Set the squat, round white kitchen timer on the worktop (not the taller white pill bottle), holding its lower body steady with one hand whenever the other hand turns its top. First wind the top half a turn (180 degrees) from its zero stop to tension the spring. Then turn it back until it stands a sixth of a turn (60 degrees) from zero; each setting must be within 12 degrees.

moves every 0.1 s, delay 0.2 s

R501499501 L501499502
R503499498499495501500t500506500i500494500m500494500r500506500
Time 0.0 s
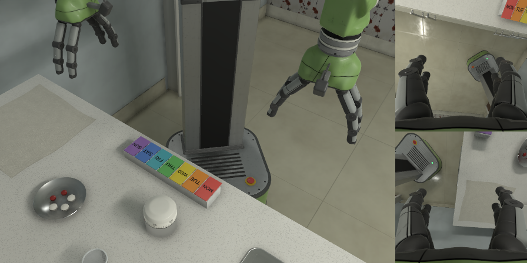C544 R439614425502600495453496412126t518426647i518574647m482574647r482426647e473579492 L554614371499600500412499548126t518574647i518426647m482426647r482574647e567557448

R507499493498488501500t500512500i500489500m500489500r500511500e499507496 Le500499499
R513500485496475503500t500511500i500489500m500489500r500511500
R519501477495463505500t500503501i500496501m500496501r500504501
R523501471493454507500t500512502i500480503m500480503r500520503
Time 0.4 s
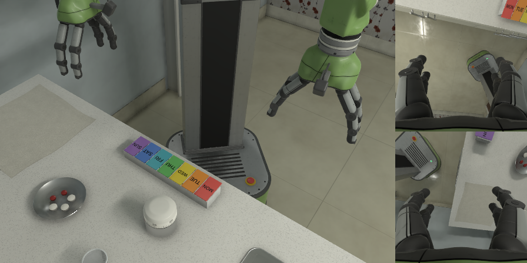C544 R441614423501600494464494407114t518435647i518565647m482565647r482435647e473579491 L554614372499600500412499548126t518574647i518426647m482426647r482574647e567557448

R525502469493450508500t500499499i500498499m500498499r500502499 L501500501
R526502467493449509500t500499498i500501498m500501498r500499498e503501492
R526502467494450511500t500499499i500501499m500501499r500499499e503499491
R526502468494450512500t500516501i500478500m500478500r500522500e504501491
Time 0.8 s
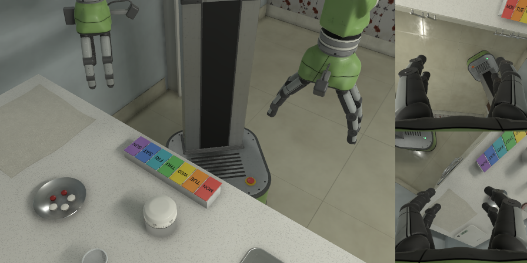C544 R450615411498599485529486405098t518441648i518555648m482555648r482445648e474583488 L554614371499600500412499548126t518574647i518426647m482426647r482574647e567557448

R526503468494449513500t500501500i500502499m500502499r500498499
R525503468494450514500
R525504468494450516500
R524504469495451518500
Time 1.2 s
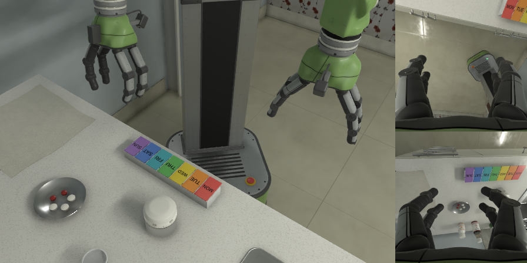C544 R460616396495597475585491449088t518446647i518550648m482550648r482450648e475583484 L554614371499600500412499548126t518574647i518426647m482426647r482574647e567557448

R524504470495451519500
R523505471496451520500i500501500m500501500r500499500
R522506472496452521500
R520506473496453522500
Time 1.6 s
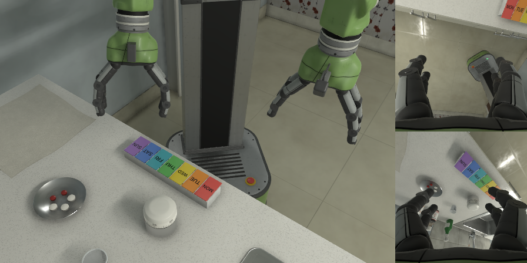C544 R470618383492593465598514516103t518441647i518559646m482559646r482441646e478583479 L554614371499600500412499548126t518574647i518426647m482426647r482574647e567557448

R519506474497453524500e506498489
R518506476497454525500e506497490
R517506477497454526500e506499491
R515507479498455527500e506501491
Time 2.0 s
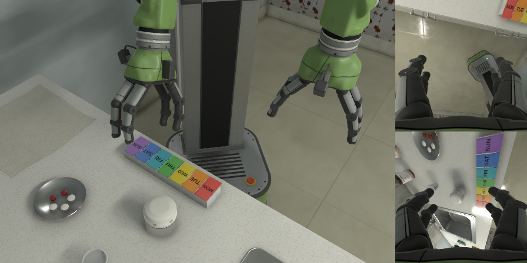C544 R478621371490589456558542570103t518441647i518560646m482560646r482440646e480583475 L554614371499600500412499548126t518574647i518426647m482426647r482574647e567557448

R514507480498456529500e506501492
R513507482498457530500e505500494
R511507484499457531500e504501496
R509507487500458532500e504500497
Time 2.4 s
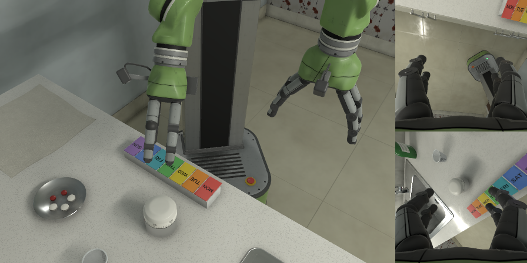C544 R484624361487583446487552584103t518441647i518560646m482560646r482440646e482583471 L554614371499600500412499548126t518574647i518426647m482426647r482574647e567556448

R506508489500459533500
R505508491500461533500
R503507494500465531500
R502505496500473525500
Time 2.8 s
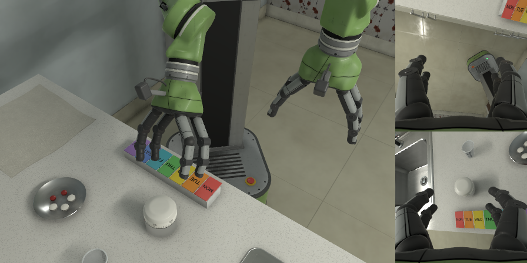C544 R487627355485577438423530557103t518441647i518560646m482560646r482440646e484583470 L554614371499600500412499548126t518574647i518426647m482426647r482574647e567556448

R501503498500481518500
R500501500500489510500
hold
hold
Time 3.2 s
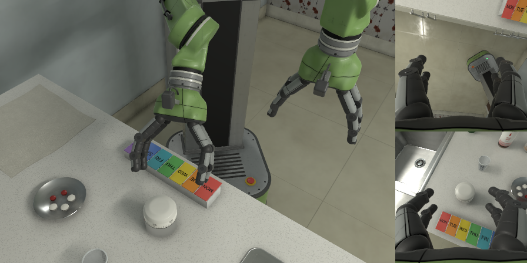C544 R488629353483572433403501526103t518441647i518560646m482560646r482440646e485584471 L554614371499600500412499548126t518574647i518426647m482426647r482574647e567556448

hold
hold
hold
R501499503
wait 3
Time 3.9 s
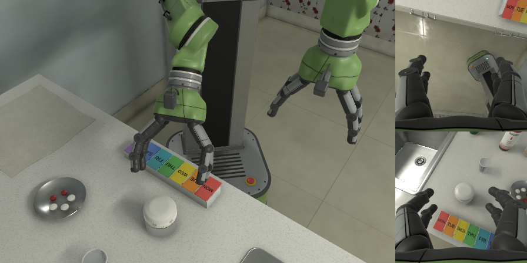C544 R488629353483572433403500524103t518441647i518560646m482560646r482440646e484584472 L554614371499600500412499548126t518574647i518426647m482426647r482574647e567556448

R497504495t500504500i500496500m500496500r500504500
R493510488t500509500i500490500m500490500r500510500
R490516481t500504500i500493501m500493501r500507501
R489519478t500514501i500479501m500479501r500521501
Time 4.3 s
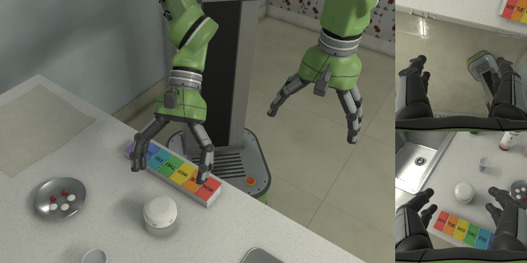C544 R488630353483572433403500524102t518441647i518559646m482559646r482441646e484584471 L554614372499600500412499548126t518574647i518426647m482426647r482574647e567556448

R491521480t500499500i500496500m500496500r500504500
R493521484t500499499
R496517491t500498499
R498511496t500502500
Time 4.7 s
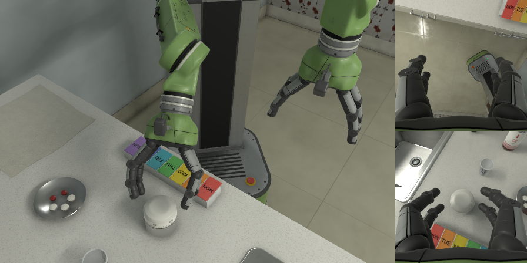C544 R484638344483572433403500524075t518452648i518543647m482543647r482457647e484584463 L554614371499600500412499548126t518574647i518426647m482426647r482574647e567556448

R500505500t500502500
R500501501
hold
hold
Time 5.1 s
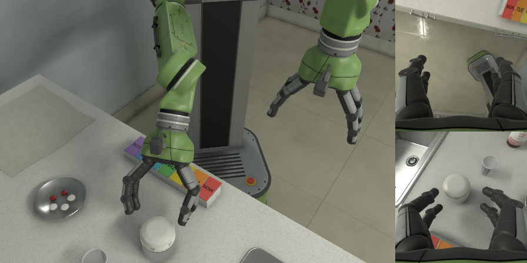C544 R482643341483572433403500524082t518450647i518548647m482548647r482452647e484585459 L554614371499600500412499548126t518574647i518426647m482426647r482574647e567556448

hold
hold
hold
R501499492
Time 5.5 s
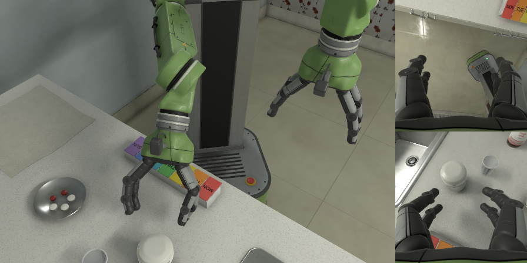C544 R482643341483572433403500524081t518451647i518548647m482548647r482452647e484585459 L554614371499600500412499548126t518574647i518426647m482426647r482574647e567556448

R501499483
R501498473
R500499468
R500499467
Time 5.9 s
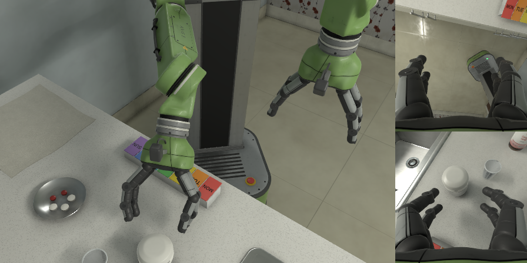C544 R482643336483572433403500524082t518451647i518548647m482548647r482452647e484583455 L554614372499600500412499548126t518574647i518426647m482426647r482574647e567556448

R499499471499499501500
R498498480
R498498488
hold
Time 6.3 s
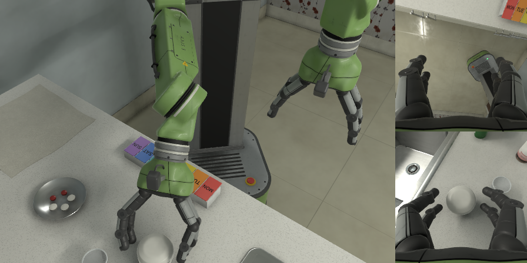C544 R482644323483572432403499523082t518451647i518548647m482548647r482452647e485576441 L554614371499600500412499548126t518574647i518426647m482426647r482574647e567556448

hold
R501498502
hold
hold
